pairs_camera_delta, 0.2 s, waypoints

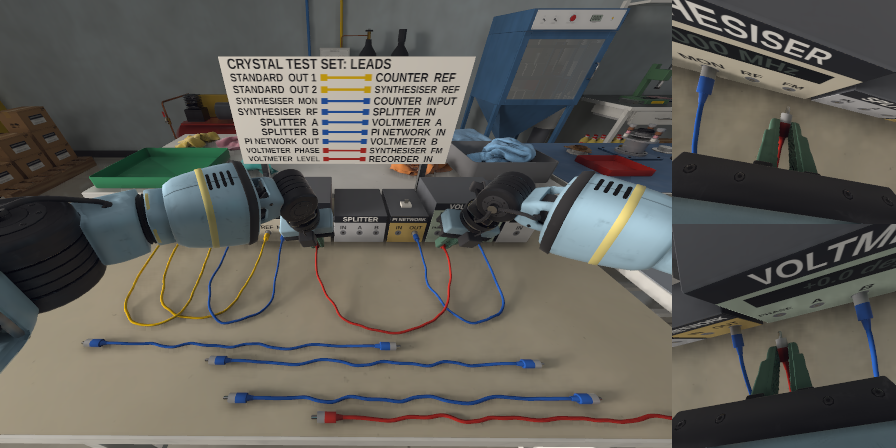R 275 48 602, -12 47 88, 99 11 8, 13. L -49 48 600, 13 47 87, 99 -11 -9, 13. Base. Head 0 37. Camera 446, 0 -80 -60

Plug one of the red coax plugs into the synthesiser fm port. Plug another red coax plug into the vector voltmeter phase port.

R: position x=+3 y=-4 z=+6 grip=-13 | L: position x=-2 y=-5 z=+8 grip=-13 | base forward=+0 left=+0 turn_left=+0.0 | head pan=+0.1 tilt=+0.1
